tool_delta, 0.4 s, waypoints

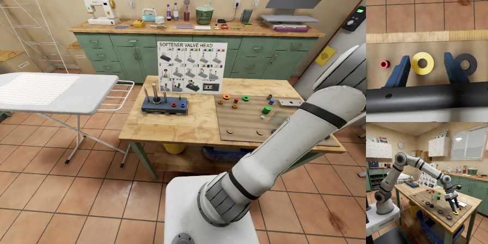R 709 465 405, 50 87 -1, -1 -1 -100, 54. Base. Camera 527, 0 77 63, 100 0 0

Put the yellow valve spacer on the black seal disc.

R480489533500500500500 B500500500
